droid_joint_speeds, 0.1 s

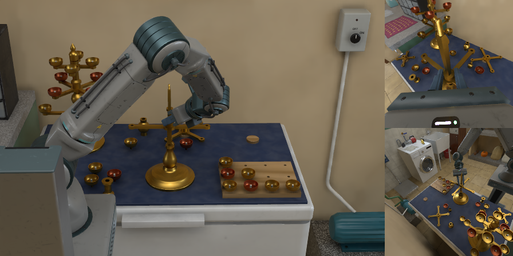R joints 90 38 41 112 37 52 56, 435 -275 217, 57 55 -61, 69 -72 -1, 27. Torso joints 606. Base. Camera -1047 -278 1019, 87 -4 -49, -4 -100 1

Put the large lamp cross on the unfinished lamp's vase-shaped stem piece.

[-0.07, 0.35, -0.11, 0.01, -0.06, -0.25, -0.22, 1.00, -0.005, 0.000, 0.000, 0.00]
